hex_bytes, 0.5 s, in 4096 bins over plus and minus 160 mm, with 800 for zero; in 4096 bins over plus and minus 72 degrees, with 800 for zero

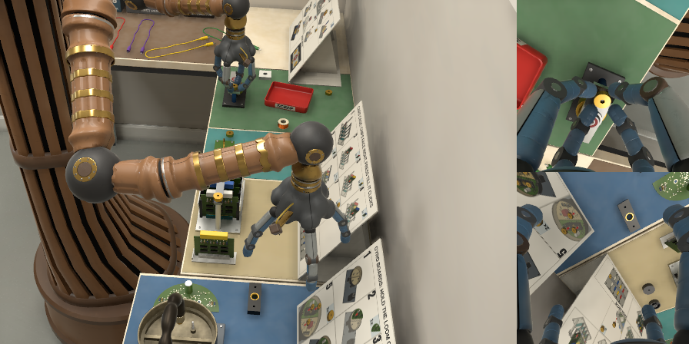R 129 960 832, 0 100 0, -21 0 98, 195, tips 0 -110 179, 109 0 179, 0 109 179, -109 0 179. L -31 1090 1636, 0 100 -1, -40 -1 -91, 29, tips 0 24 179, 25 0 179, 0 -24 179, -24 0 179. Base. Camera 1973, 3 67 74, 100 -5 0

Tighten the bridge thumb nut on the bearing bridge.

8008008008008008000008008008008008008008008008008008008008098037FD7FD8003DDE988007A48017A3800803800841800856800803800800800
